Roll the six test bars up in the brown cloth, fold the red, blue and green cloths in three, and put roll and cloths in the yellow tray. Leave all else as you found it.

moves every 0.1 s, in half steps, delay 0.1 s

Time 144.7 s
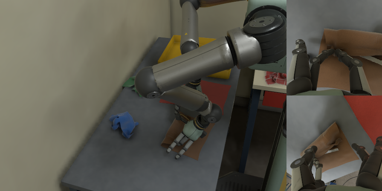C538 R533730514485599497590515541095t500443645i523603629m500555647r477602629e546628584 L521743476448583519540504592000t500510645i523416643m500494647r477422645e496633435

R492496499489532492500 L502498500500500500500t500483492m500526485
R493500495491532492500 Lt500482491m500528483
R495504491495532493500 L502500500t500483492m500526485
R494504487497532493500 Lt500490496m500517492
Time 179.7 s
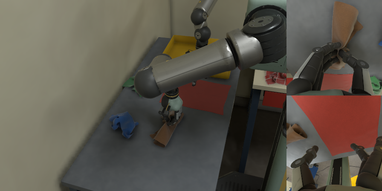C538 R554720557497598481573515567089t500446645i523603629m500553647r477603629e591614626 L515733498500600500408500540000t500520642i523508643m500503645r477508642e495632434

R478504484492534499500
R476502484490534498500
R476504484490534498500
R477508482488532498500
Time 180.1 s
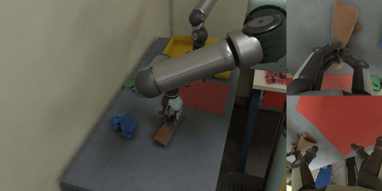C538 R548721553492597475589518542089t500446645i523603629m500553647r477603629e591617625 L515733498500600500408500540000t500520642i523508643m500503645r477508642e495632434

R475514482485530495500
R475520482481528493500
R473522481479528492500
R473524481477528494500
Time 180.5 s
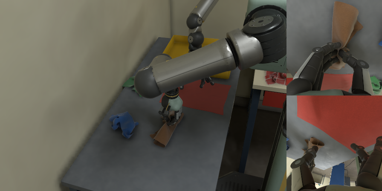C538 R542726549491593464597517519089t500445645i523603629m500553647r477603629e591621625 L515733498500600500408500540000t500520642i523508643m500503645r477508642e495632434

R473524481477528494500
R473522481479526492500e493520493
R473522479479526492500e491522490
R473524479479528494500e496528489
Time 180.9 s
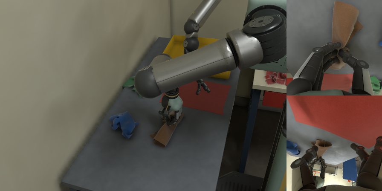C538 R536730545488587453599514500089t500445645i523603629m500553647r477603629e591626623 L515733498500600500408500540000t500520642i523508643m500503645r477508642e495632434

R473524479479528494500
R475522480479526494500
R475522480477526492500
R475522482479526492500
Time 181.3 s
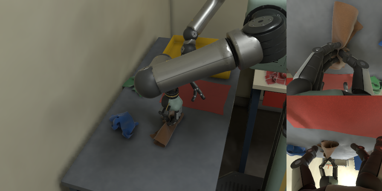C538 R530736540481578441597505475089t500445645i523603629m500553647r477603629e591632621 L515733498500600500408500540000t500520642i523508643m500503645r477508642e495632434

R480518484483522495500
R486512487488516498500
R495506493494508499500
hold
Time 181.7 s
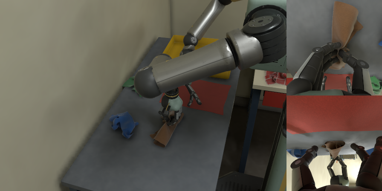C538 R527739538477574437594500466089t500445645i523603629m500553647r477603629e592637619 L515733498500600500408500540000t500520642i523508643m500503645r477508642e495632434

hold
L500500500
R500498498 L496502501
L494504501
L491506503
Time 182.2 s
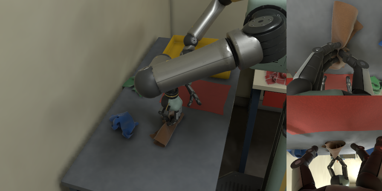C538 R527739538477574437594501466089t500445645i523603629m500553647r477603629e592637619 L514734499500600500408500540000t500520642i523508643m500503645r477508642e495632434

L493508503
L493508503
L493508503
L495510503
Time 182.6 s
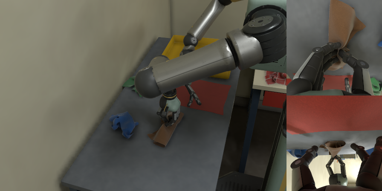C538 R527738538477574437594501466089t500445645i523603629m500553647r477603629e592637619 L513736500500600500408500540000t500520642i523508643m500503645r477508642e496633435

L496508501
L498506500
hold
L500500498
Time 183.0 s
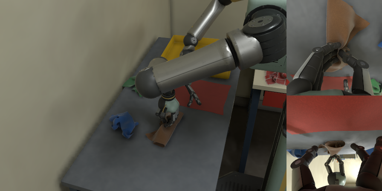C538 R527738538477574437594501466089t500445645i523603629m500553647r477603629e592637619 L512738500500600500409500540000t500520642i523508643m500502645r477508642e496634436

hold
hold
L498498502t500494498
L493498503t500498500i500491503m500497500r500491503
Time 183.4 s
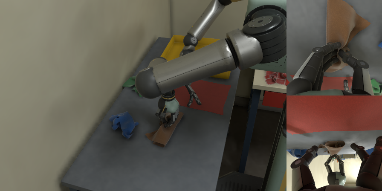C538 R527738538477574437594501466089t500445645i523603629m500553647r477603629e592637619 L512738500500600500409500540000t500520642i523508643m500502645r477508642e496634436

L489498502t500506501i500478504m500480502r500478504
L489498502t500512502i500466504m500474501r500466504
L491498503i500473502r500473502
L491498503t500509502i500480501m500481500r500480501
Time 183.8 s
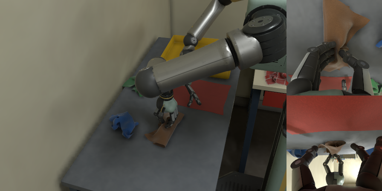C538 R527739538477574437594501466089t500445645i523603629m500553647r477603629e592637619 L509737501500600500409500540024t500526644i523485647m500484647r477485646e496634436

L491498503i500489500r500489500
L491498503
L491498503
L491498503
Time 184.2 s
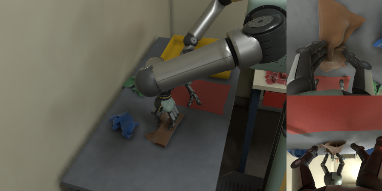C538 R527738538477574437594501466089t500445645i523603629m500553647r477603629e592637619 L507737502500600500408500540044t500532645i523470647m500470647r477470647e496633437

L491498503
L491498505
L491498505
L491500503
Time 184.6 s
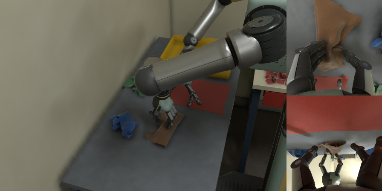C538 R527738538477574437594501466089t500445645i523603629m500553647r477603629e592637619 L505737503500600500408500540045t500532645i523469647m500470647r477470647e496633438

hold
hold
hold
hold
L496498501
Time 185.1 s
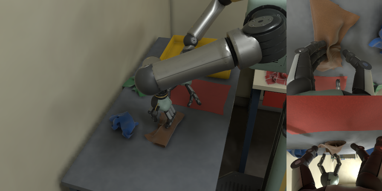C538 R527738538477574437594501466089t500445645i523603629m500553647r477603629e592637619 L504738504500600500408500540045t500532645i523469647m500470647r477470647e496633438

L489498504
L483498507
L476500508
L474502510
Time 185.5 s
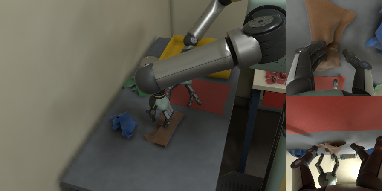C538 R527738538477574437594501466089t500445645i523603629m500553647r477603629e592637619 L500738505500600500409500540045t500532645i523469647m500470647r477469647e496632440

L476504508
L478510508
L479514507
L479514505
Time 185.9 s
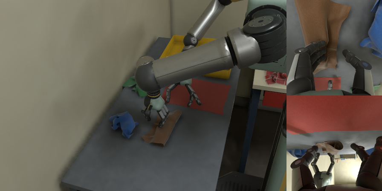C538 R527738538477574437594501466089t500445645i523603629m500553647r477603629e592637619 L495740508500600500409500540045t500532645i523469647m500470647r477469647e496633443

L481508505
L486496498
L491482490
L494474485
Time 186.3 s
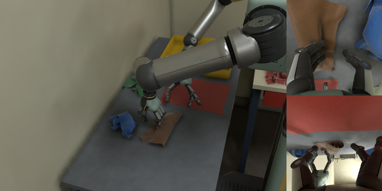C538 R527739538477574437594501466089t500445645i523603629m500553647r477603629e592637619 L491740508500600500409500540045t500532645i523469647m500470647r477469647e496632443

L497472483
L499474482
L501478480
L504484476
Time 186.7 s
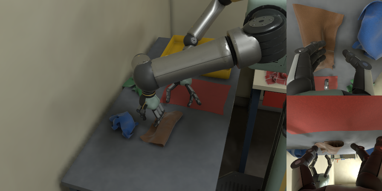C538 R527738538477574437594501466089t500445645i523603629m500553647r477603629e592637619 L491734504500600500408500540045t500532645i523469647m500470647r477469647e494629438

L509488473
L511490469
L509490469
L509490471
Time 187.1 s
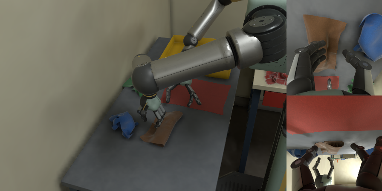C538 R527738538477574437594501466089t500445645i523603629m500553647r477603629e592637619 L492732498500600500408500540045t500532645i523469647m500470647r477469647e494628432

L511490471
L511492471
L509492473
L509490473
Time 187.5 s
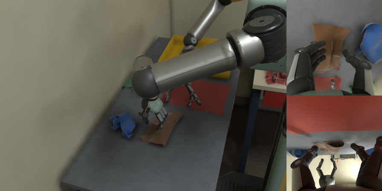C538 R527738538477574437594501466089t500445645i523603629m500553647r477603629e592637619 L494730492500600500409500540045t500532645i523469647m500470647r477469647e494627426

L511490471e500490478
L511490471e500488476
L509490471
L509490471
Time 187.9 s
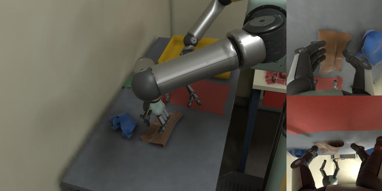C538 R527738538477574437594501466089t500445645i523603629m500553647r477603629e592637619 L496729487500600500408500540045t500532645i523469647m500470647r477469647e494625420

L509490473
L508492477
L507494483
hold
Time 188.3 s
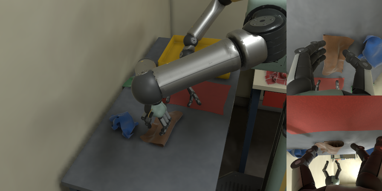C538 R527738538477574437594501466089t500445645i523603629m500553647r477603629e592637619 L497727482500600500408500540045t500532645i523469647m500470647r477469647e495624416

hold
hold
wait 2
Lt500507502i500490502m500493502r500490502
Lt500521504i500470501m500479503r500470502
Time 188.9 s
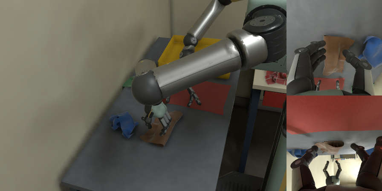C538 R527738538477574437594501466089t500445645i523603629m500553647r477603629e592637619 L497727482500600500408500540045t500532645i523469647m500470647r477469647e495624415

Lt500535502i500447494m500466502r500449494
Lt500534499i500442483m500464498r500441483
Lt500527496i500461485m500475496r500463486
Lt500517496i500479488m500487497r500480489
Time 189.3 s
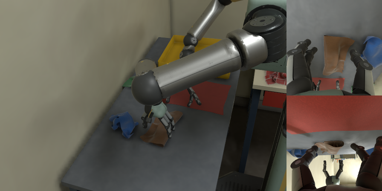C538 R527738538477574437594501466089t500445645i523603629m500553647r477603629e592637619 L497727482500600500408500540118t500567648i523408637m500431648r477408638e495624415

Li500489492r500489491
Lt500504499
Rt500503500m500498500 Lt500500499m500502500
R501496496505502497500t500505500i500499501m500496500r500500501 L502500498t500495500m500506500r500498498
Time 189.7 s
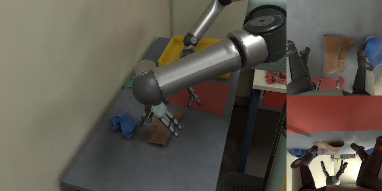C538 R527738538477574437594501466089t500446645i523603629m500553647r477603629e592637619 L497727482500600500408500540126t500575645i523398630m500426647r477398629e495624415

R499492492509502495500t500509500i500496503m500490500r500496503 L502502498t500492500m500509500
R494486485515502494500t500501500i500500501m500499500r500499500 L503506496t500490500m500510500
R495482483522502492500i500501499m500501500r500500499 L503508496t500490499m500510499
R493482483524502490500r500502498 L501508496t500491499m500510499
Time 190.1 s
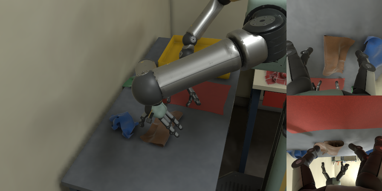C538 R526737536478580444593500464079t500451645i523601630m500547647r477598633e587635618 L498728482500600500409500540112t500566646i523398630m500437647r477398629e495625415

R493482483522502490500 L501506496500498500500t500493500m500511500
R495482481522502490500r500502498 L503506496t500494500m500505500
R495482481524502490500r500505495 L502506498t500494500m500506500
R495488481524502490500 L502508498t500493500
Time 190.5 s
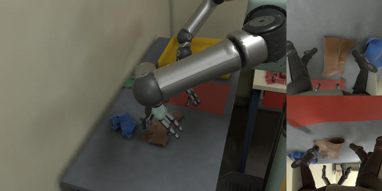C538 R524733533484590459593499463083t500449645i523602629m500549647r477597634e577633614 L498730481500600500408500540093t500558645i523398630m500447647r477398629e495625415

R495494479522502490500 L502508498t500502500m500504500
R493500479522500490500 L503508496t500495500i500502501m500514500r500502502
R493502479524500492500 L503508496t500500499i500500499m500501500r500499500
R493504479524502492500 L504508499t500496499i500499499
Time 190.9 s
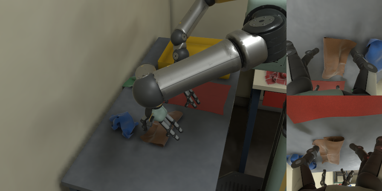C538 R523733529491596474593499462083t500449645i523603629m500549647r477598633e564632604 L498732481500600500408500539081t500555645i523399631m500456647r477398630e496627415

R493504479524502490500e434494434 L504506499t500497500
R493504479524500490500e435490430 L502506498t500497500
R493502481524500492500e443496428 L500506498
R495502483519502493500 L502506498
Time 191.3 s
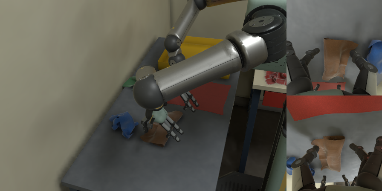C538 R521734525497600492592500461083t500449645i523603629m500549647r477598633e551631590 L498734480500600500408500540082t500552645i523397629m500452646r477397629e496628415

R496500487513502496500
hold
hold
hold
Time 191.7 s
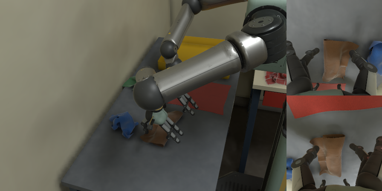C538 R520734523500600500592500461083t500449645i523603629m500549647r477598633e547632585 L498735480500600500408500540082t500551645i523397629m500452646r477397629e496628415

hold
hold
R502498502 L502500502
hold
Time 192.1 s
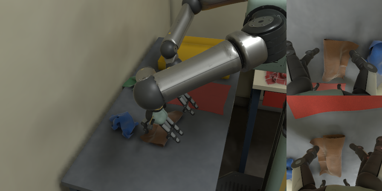C538 R520734524500600500592500461083t500449645i523603629m500549647r477598633e547631585 L498735480500600500408500540082t500551645i523397629m500452646r477397629e496628415

hold
hold
R502506500 L502504500
R502514500 L504512501
R502522498 L504522501
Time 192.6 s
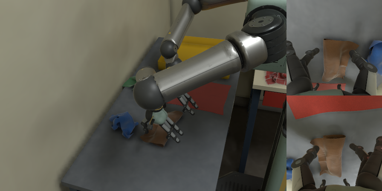C538 R520736524500600500592500461083t500449645i523603629m500549647r477598633e548632585 L498736481500600500408500539082t500551645i523397629m500452646r477397629e496629416

R500528498 L504528501
R502530498 L504530501
R502528498 L504528501
R502524498 L504524501
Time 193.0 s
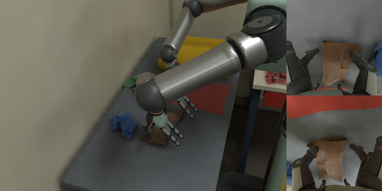C538 R520741523500600500592500461083t500449645i523603629m500549647r477598633e548636583 L498742481500600500408500540082t500551645i523397629m500452646r477397629e497632417

R502516498 L502516502
R502508500
hold
hold
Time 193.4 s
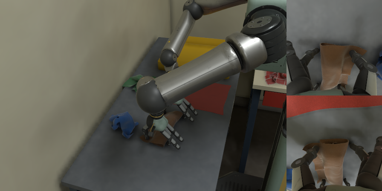C538 R520744523500600499592500461083t500449645i523603629m500550646r477598633e548637582 L498745481500600500408500540082t500551645i523397629m500452646r477397629e497634418

R502500500502500500500
Rt500503500m500496500 Lt500497500m500504500
Rt500505500m500494500 Lt500495500m500505500
Lm500505500
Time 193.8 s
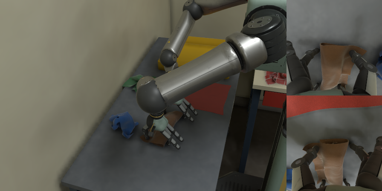C538 R520744523500600500592500461079t500451645i523603629m500548646r477598633e548637581 L498745481500600500408500540076t500549645i523397629m500455646r477397629e497634418

Rm500494500 Lt500496500m500505500
Rm500494501 Lm500505500
Rt500502500m500494501 Lt500498500m500505500
Rt500502500 Lt500497500m500505500
Rt500503500m500495500 Lt500497500m500505500
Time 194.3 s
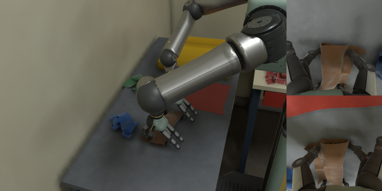C538 R520744523500600500592500461073t500453645i523603629m500544647r477598633e548637581 L498745481500600500408500540067t500546645i523397629m500461646r477397629e497634418

R500502502t500503500m500495500 Lt500495500m500505500
Rt500504500m500495500 Lt500495500m500505500
Rt500504500m500495500 Lt500495500m500505500
Rt500505500m500495500 Lt500495500m500505500
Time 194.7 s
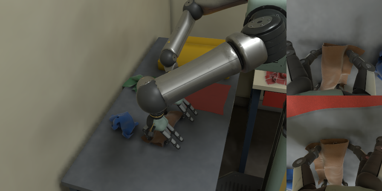C538 R520744523500600500592500461068t500456645i523603629m500542646r477598633e548637581 L498745481500600500408500540057t500541645i523397629m500466646r477397629e497634418

Rt500505500m500495500 Lt500495500m500505500
Rt500505500m500495500 Lt500495500m500505500
Rt500505500m500495500 Lt500495500m500505500
Rt500505500m500495500 Lt500495500m500505500
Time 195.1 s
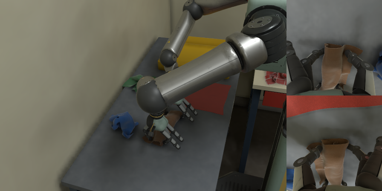C538 R520744523500600500592500461062t500460645i523603629m500540646r477598633e548637581 L498745481500600500408500540048t500537645i523397629m500471646r477397629e497634418

Rt500505500m500495500 Lt500495500m500505500
Rt500505500m500495500 Lt500495500m500505500
Rt500505500 Lt500495500m500505500
Rt500505500m500495500 Lt500495500m500505500
